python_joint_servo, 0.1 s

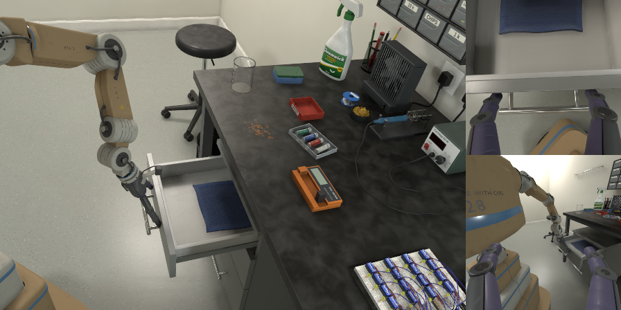R joints 60 37 -42 86 -84 49 121, 336 -101 941, -41 90 -13, 91 40 -8, 126, tips 0 -74 146, 0 74 147. L joints 28 69 -79 104 -23 -50 -128, 278 488 554, 29 29 -91, 71 -71 0, 126, tips 0 75 146, 0 -74 147. Torso joints 376. Camera 772 -151 1486, -28 69 -66, 88 46 10
right.servo_j([1.044, 0.639, -0.733, 1.494, -1.460, 0.861, 2.114])
right.gripper.move(0.126)
right.move_thumb(0.000, -0.074, 0.146)
right.move_index(0.000, 0.074, 0.147)
left.servo_j([0.484, 1.211, -1.375, 1.808, -0.408, -0.878, -2.241])
left.gripper.move(0.126)
left.move_thumb(0.000, 0.075, 0.146)
left.move_index(0.000, -0.074, 0.147)
torso.move(0.376)

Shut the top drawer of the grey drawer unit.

left.servo_j([0.525, 1.191, -1.363, 1.646, -0.340, -0.800, -2.340])
